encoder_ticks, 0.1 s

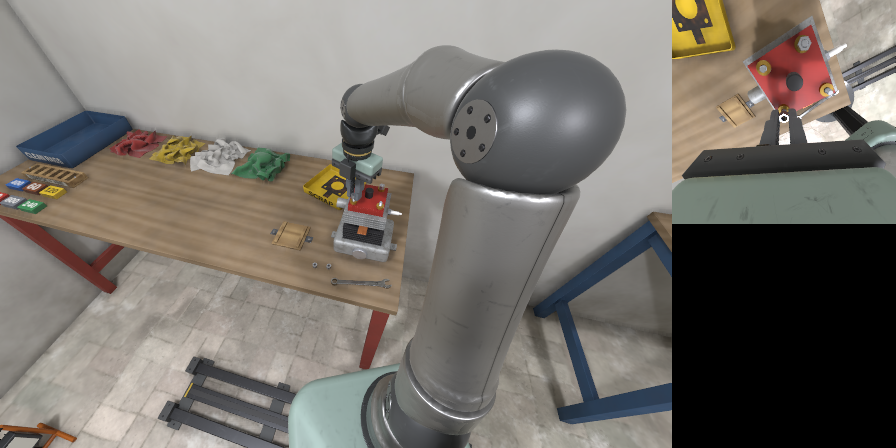R joints 21 14 26 104 -7 63 -125, 500 5 229, 0 0 -100, -75 -66 0, 12. Torso joints 471. Head -10 48. Camera 10 137 680, 65 -11 -75, -17 -99 0
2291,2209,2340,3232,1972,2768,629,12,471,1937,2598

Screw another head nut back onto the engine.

2291,2212,2339,3238,1970,2759,631,0,471,1935,2598
